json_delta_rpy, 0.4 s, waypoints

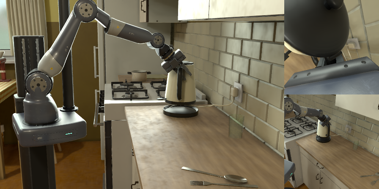R 240 647 209, 24 64 -73, 42 61 67, 24. Camera 1430 -225 446, -86 46 -22, 47 88 0

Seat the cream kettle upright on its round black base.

{"arm": {"position": {"x": -0.8, "y": -0.7, "z": -21.1}, "rotation": {"roll": 2.4, "pitch": 1.8, "yaw": 0.0}, "grip": 0.00}}
